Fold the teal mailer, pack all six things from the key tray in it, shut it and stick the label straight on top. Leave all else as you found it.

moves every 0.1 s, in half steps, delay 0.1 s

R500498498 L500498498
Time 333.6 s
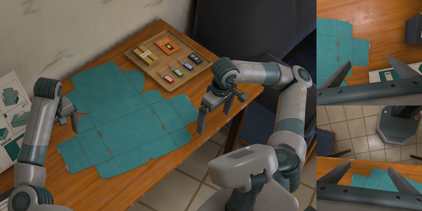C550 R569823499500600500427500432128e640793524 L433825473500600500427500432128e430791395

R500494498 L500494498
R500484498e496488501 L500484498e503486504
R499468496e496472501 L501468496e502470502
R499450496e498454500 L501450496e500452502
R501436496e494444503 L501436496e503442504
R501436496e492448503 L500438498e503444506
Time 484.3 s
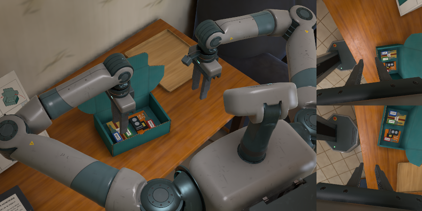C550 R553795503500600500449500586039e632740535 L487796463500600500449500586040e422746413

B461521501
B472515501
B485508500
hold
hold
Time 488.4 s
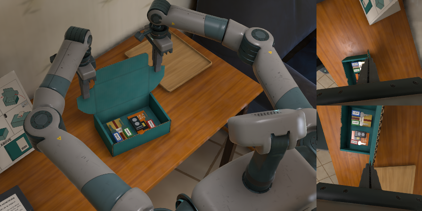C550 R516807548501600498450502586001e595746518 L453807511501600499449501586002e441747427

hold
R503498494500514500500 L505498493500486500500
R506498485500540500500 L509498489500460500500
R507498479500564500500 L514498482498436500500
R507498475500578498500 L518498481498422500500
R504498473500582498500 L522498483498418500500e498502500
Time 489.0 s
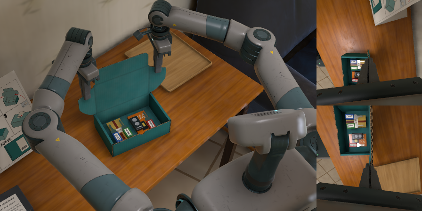C550 R517807545501600499476501597001e597746518 L454807509501600499427501568002e440747425

R502498471500582498500 L522498485498416500500
R498498472500582498500 L524498487498416500500
R496498472500584498500 L525498490498416500500
R492498473500584498500 L527498492498416500500
R490498475500584498500 L528498496498418500500
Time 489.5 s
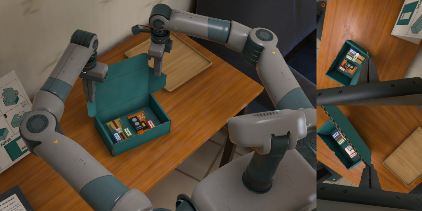C550 R516807540501600499535501594001e598747519 L459807507501600499401501515002e439748424

R489498475500582498500 L528498498498418500500e510498513
R485498478500582498500e479496495 L526498500498418500500e512498514
R483498478500584498500 L527498504498416500500
R481498480500584498500 L525498507498416500500
R489502477507570505500 L524502499509430505500
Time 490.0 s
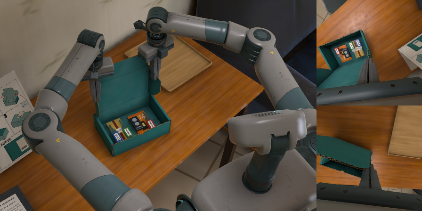C550 R513807536501600499582500557001e596746518 L464807507500600499410500457002e441748426

R502508469522542515500 L526508482524456511500
R517514459535518521500 L526514466537482519500
R524522454544504526500 L528522456544496524500
R528526452546500526500 L528526452546500526500
R526532456548498528500 L526530454548500528500
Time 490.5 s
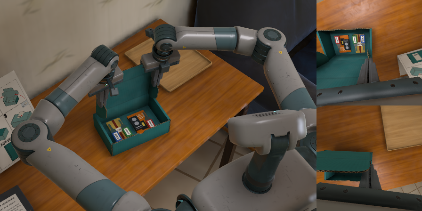C550 R516810529487596523591502542001e609748520 L469810502486596523419502441002e432751415

R526536458546496526500 L524536456546504528500e469536450
R525540460546494524500 L523540459544506528500e478540461
R525542464547492522500 L519542461543510530500
R524544466549490519500 L517544463543510532500
R520544471547492518500 L514544468539510531500
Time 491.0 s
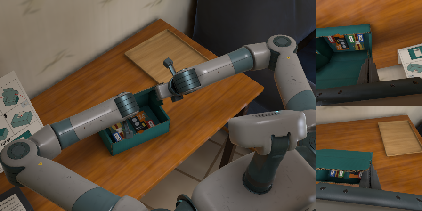C550 R521818522469578554588503547001e618757521 L473818494468578554416503446002e427760406

R515538478539494517500 L511538476534506526500
R510534483532496514500e495550493 L510532483529504520500
R506528485528498512500e470494500 L508528487525502519500
R507522489521498509500e464462505 L507520489518502514500
R503510494513498506514e470460504 L505510493511502509514
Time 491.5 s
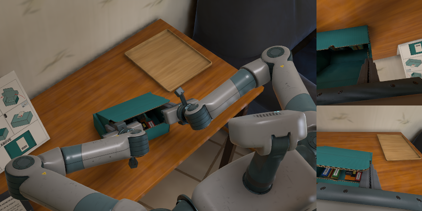C550 R523826518459559570587500550001e616763520 L474826490459559570414500449002e428773404

R501502496
R502500498500500500500 L502500498500500500500
R502498500
hold
hold
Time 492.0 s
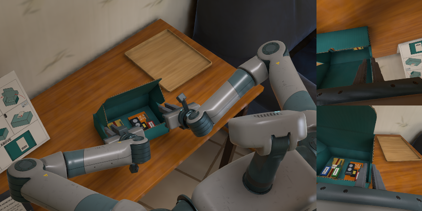C550 R523826518458557571586500551015e614761520 L475826490459557571414500450016e428774404

R525464478503492492500 L510476470496508501500e486476488
R549430463505484481500 L516456443492518503500e472456470
R567404477511468464500 L503450435484538504500e447430423
R569398503515456449500 L484464442479554507500e431410382
R559394530518448439500 L462480457473566508500
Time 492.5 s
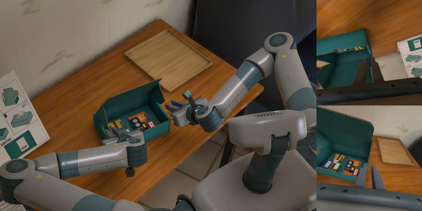C550 R532814515458560568577484562015e621746521 L475820481470562573406495465016e422765394

R541390537517444435500 L455490468471572508500
R514378528516448437500e550326467 L457496480469572506500
R488366516514452443540e516332457 L462498491471572506540
R466362503513458450540e485344454 L473506506472570504540
R455368496512462456540e469364450 L480512519474568504540
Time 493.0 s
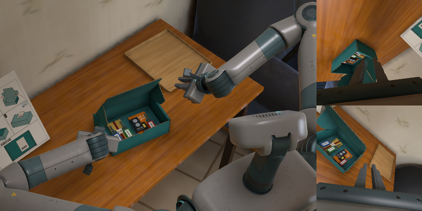C550 R534789520462570561536450579045e631712515 L467820477501576565402487517056e414745372

R442390486509470464540e450392457 L490516532475564506540e519404550
R428416478506476473540e428418464 L495518539477560505540e529412579
R417440467503484481540e409442470 L500520542479556507524e530442589
R406462461503490490511e393460474 L498522545479554507500e526496583
R399478453e384476476 L502524544479556507500e521542582
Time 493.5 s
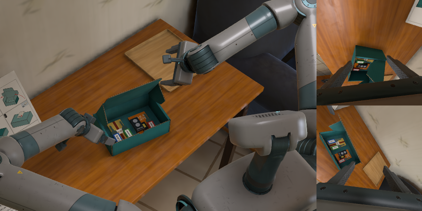C550 R519772516466574558512442581100e616694507 L465825485522586546419490558120e418731384

R388488447e373488473 L502528544475560508500e527560591
R377490440e364494466 L505530548473566506500e539560610
R396492450 L505524540478556505500e542542601
R435494467 L508514525e529524563
Le514512530
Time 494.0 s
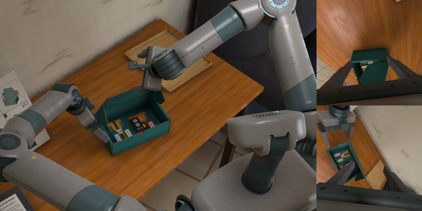C550 R497770506467574558511442581100e592691500 L465831494533592519448500586120e424740402

L504496499500504502500
L504496497
hold
hold
hold
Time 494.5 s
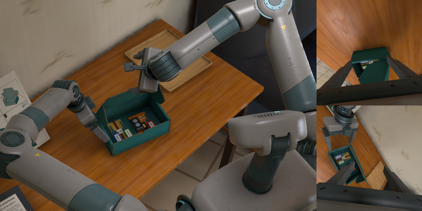C550 R496770505466574558511442580100e591691500 L465831494532593519450500587120e424741403

R502500502 L504500499
R499506510498500500500 L508510503
R493514521496500499500 L513524506
R488522532494500497500 L513532506
R487526534 L509530505500498500500
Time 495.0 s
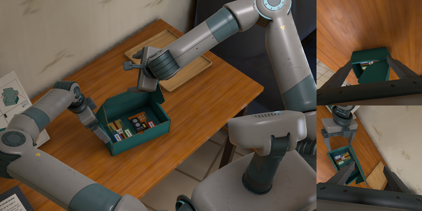C550 R495772508467575557510443582100e591693501 L466834495532593519450500587120e425743404

R488528530496500499500 L506524501
R491528519 L506518499
R494526513 L506516499
R495524511 L506522499
R497522510
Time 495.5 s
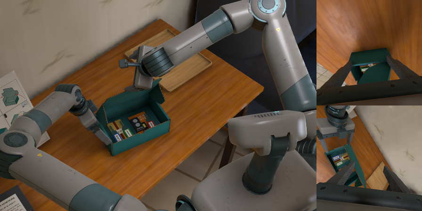C550 R492778513468577555510445583100e590699504 L467836496533592519449500586120e425745405

R497524508 L506522499
R502530502
R506542497
R511554488e484522504
R514562482
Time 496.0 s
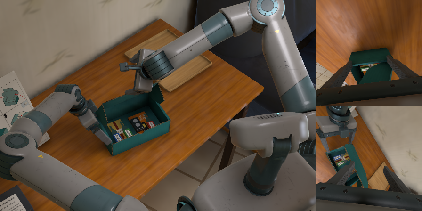C550 R493782511467578554509446584099e589701505 L467836496533592520449500586120e426746405

R514568482506502503500
R512568484513504504500
R512564484517502508500
R513560480522502511500
R512560482522500511500e456544500
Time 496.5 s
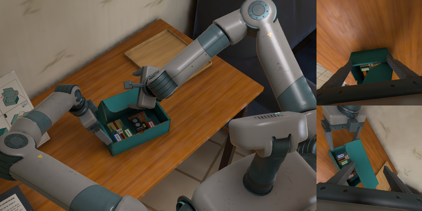C550 R496795506465573559512441580099e584708506 L467836496533592520449500586120e425745405

R509562489519500509500e456548500
R504560497513500506500e462546499
R501558504
R499548506
R499534506
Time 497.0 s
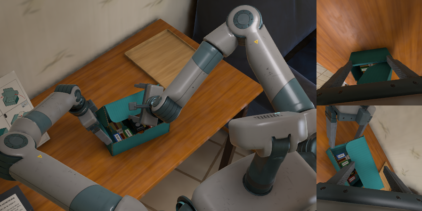C550 R497807505462566565514435575099e578716507 L467836496533592520449500586120e425745405

R501520504
R501508504
hold
hold
R504524499489500495500
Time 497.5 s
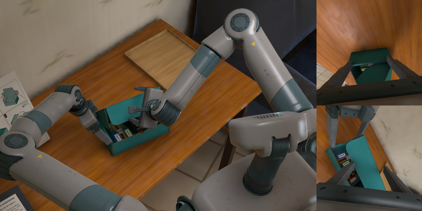C550 R496809505462566565514435575099e577718507 L467836496533592520449500586120e425745405

R506548497480498489480
R506564497471498484500e512522512
R506564499469498480487
R504558499467500480500
R504552499467500480500
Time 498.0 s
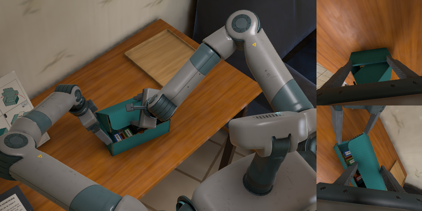C550 R497819504469580551507448585078e579722509 L467836496533592520449500586120e425745405

R504548499467500480500
R503546504467500482505
R499544506467502482500
R497542508470502484513
R497530506476502487500
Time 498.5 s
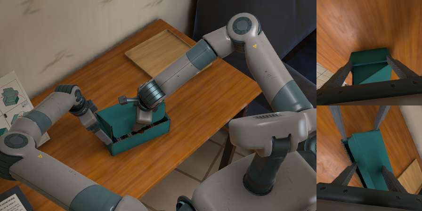C550 R498828505481593532501468595092e580726510 L467836496533592520449500586120e425745405

R498518500487500494500
R500516484
R500522472496500501529
R500528470e485514496
R503530479
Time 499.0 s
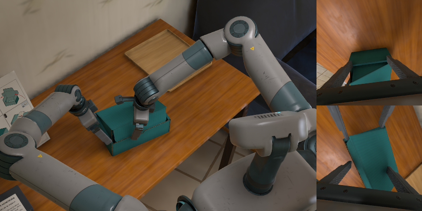C550 R497832502485595527501473596122e578729510 L467836496533592520449500586120e425745405

R504534485
R505536489
R503534494
R501530496
R501522496
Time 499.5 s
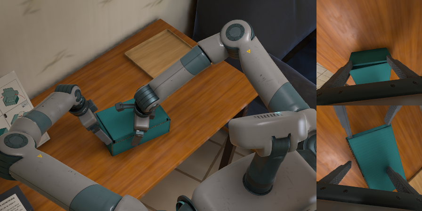C550 R498839500485595527501473596121e577733510 L467836496533592520449500586120e425745405

hold
hold
R500504498
hold
hold
hold
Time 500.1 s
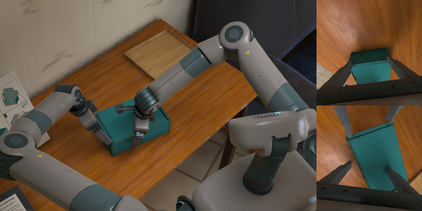C550 R498840500485595527501473596121e577734510 L467836496533592520449500586120e425745405

R500494498 L504506497
R502482498 L499486494498498502500e500486498
R501460496498500502500 L481448482e491464481
R505438493498502502500 L461410467501498504500e479446452
R507422491498508500500 L441396440513500508500e461442407
R507420491496516501460 L431414413526502515500e449452364
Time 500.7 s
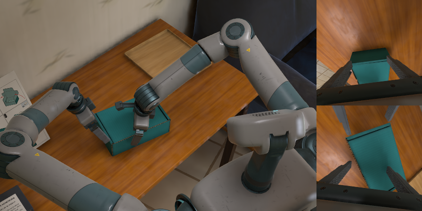C550 R498834500484595526502474596121e579728510 L463828493532593520448499586120e422738398

R506428497492528499460 L430448391541504521500
R503438504488538500460 L435470380552504523460
R504452514486544498460 L442482373556506527460
R505464522484546500468 L448486370560506526460
R506474531484548500500 L452486371560506528460
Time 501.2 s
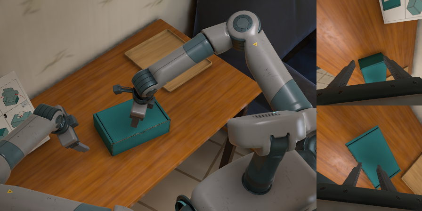C550 R498820501490597522523480595034e581722509 L448819470518586548453464581080e412738354

R507482537484548500500e505506503 L452488369560506526460
R508488541486548500500 L450490370556504527485
R506490546486548500500 L447496368554504525500
R507492548486548500500 L445502366550504523500
R506494546486546500500 L448508372543504520500
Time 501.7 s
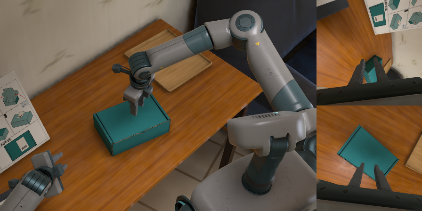C550 R499817509496599514555491583034e582724511 L437817443506561579466427559030e423751306

R507496535488536500500 L455508397532504516500
R506496525492526501500 L468508428522502511500
R505496520496518501500 L477506453515500508500
R502498516496514501500 L483506462511500507500
R502498514496514501500e494506499 L485504462511500505500e507472489
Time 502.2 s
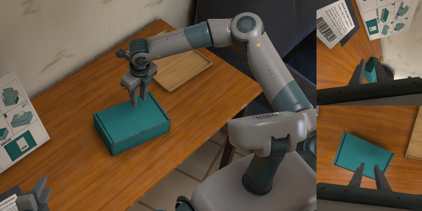C550 R500816515499600507572496569034e583726511 L429819425502545589475414544030e434751288

R504496512496512501500 L485504462511500505500
R504496514496514501500 L482506460511500505500
R505496522494524499500 L469510438517502508500
R504494532490532499500 L457514407524502513500
R504496528490530499500 L445520378530502516500
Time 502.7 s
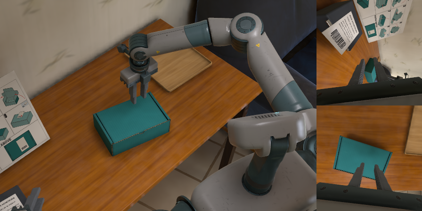C550 R500816519500600503580498560034e583727511 L424820416501536593479409536030e436744285

R504496518 L443520369534504515500
L441520365537504517500
L444520371534504515500
L460514405526502513500
L478506446
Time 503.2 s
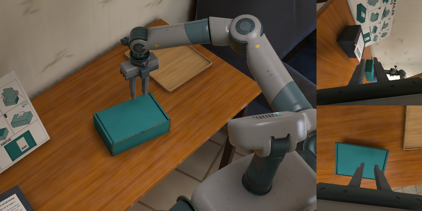C550 R500816522500600499586500551034e583728512 L412825389500513599490401513030e437744285

hold
hold
hold
hold
hold
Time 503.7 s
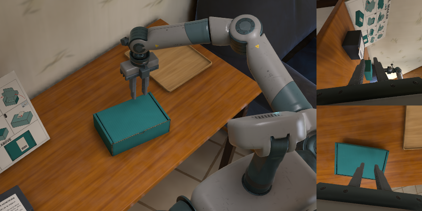C550 R500816522500600499586500551034e583728512 L410826385500509600492401509030e436745285

L502524512
L502548526500502500500e455530555
L501558548
L501550563
L503532568
L505518562
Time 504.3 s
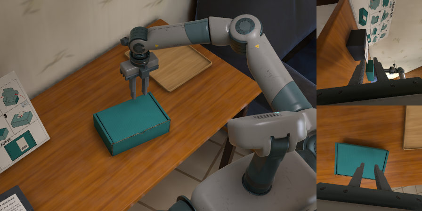C550 R500816522500600499586500551034e583728512 L410835393501509600492401509030e428752296

L506506542
L503500522
hold
L502498502
hold
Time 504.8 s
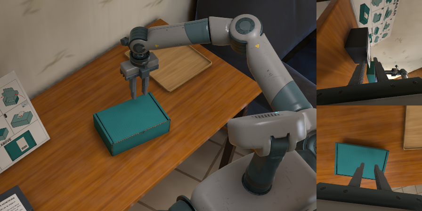C550 R500816522500600499586500551034e583728512 L410836399501509600492401509030e427753299

L502498500500500500470
hold
hold
hold
hold
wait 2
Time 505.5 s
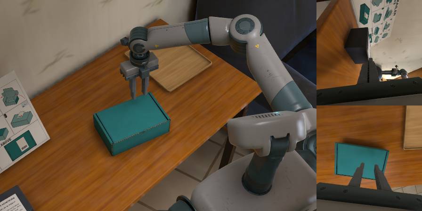C550 R500816522500600499586500551034e583728512 L410836400501509600492401509000e426753299

hold
hold
hold
L504494499
L504486499
L504472499
